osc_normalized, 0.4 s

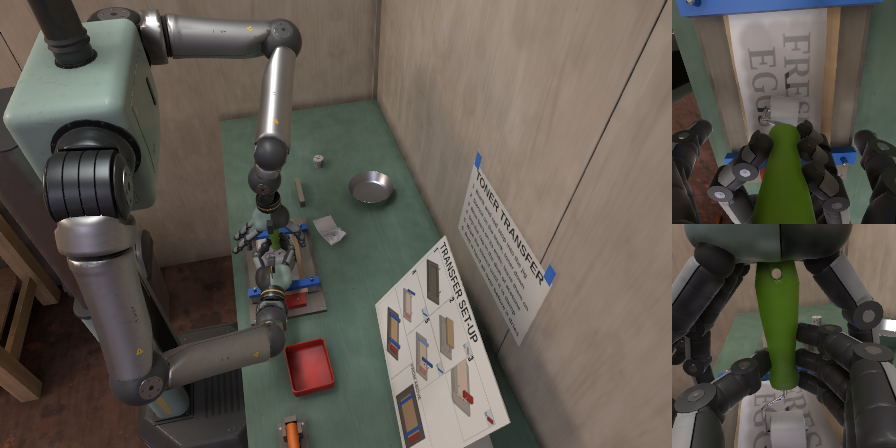R 325 3 123, 16 99 5, 99 -16 1, 15, tips 0 -18 144, 23 16 146, 0 15 146, -23 16 145. L 325 9 112, -1 -1 -100, 99 -13 0, 120, tips 0 69 145, 23 -102 129, 0 -68 146, -23 -103 129. Base. Camera 343 -834 1108, 11 66 -74, 98 -20 -2

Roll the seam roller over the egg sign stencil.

[0.048, 0.330, 0.003, 0.002, 0.001, 0.112, 0.99, 0.000, 0.000, 0.000, 0.000, 0.000, 0.000, 0.000, 0.000, 0.000, 0.000, 0.000, 0.000, 0.044, 0.329, -0.005, -0.008, 0.002, 0.112, -0.90, 0.000, 0.000, 0.000, 0.000, 0.000, 0.000, 0.000, 0.000, 0.000, 0.000, 0.000, 0.000, 0.000, 0.000, 0.000]
